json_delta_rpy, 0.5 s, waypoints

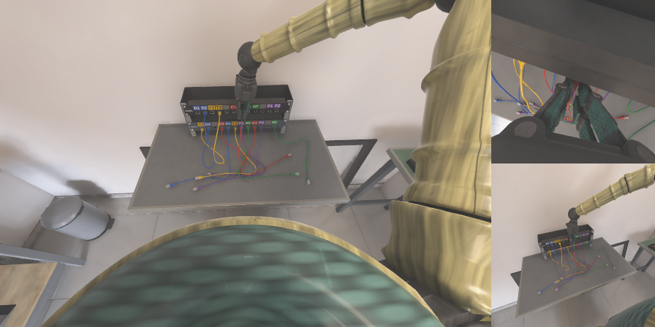R 756 -18 187, 0 14 -99, 1 -99 -14, 12. Base. Head -3 54. Camera 121 -4 675, 59 -3 -81, -5 -100 0

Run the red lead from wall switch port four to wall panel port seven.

{"arm": {"position": {"x": 2.1, "y": -0.3, "z": -0.3}, "rotation": {"roll": 0.1, "pitch": -1.1, "yaw": -0.3}, "grip": 0.00}, "base": {"forward": 0.1, "left": 0.0, "turn_left": 0.0}}
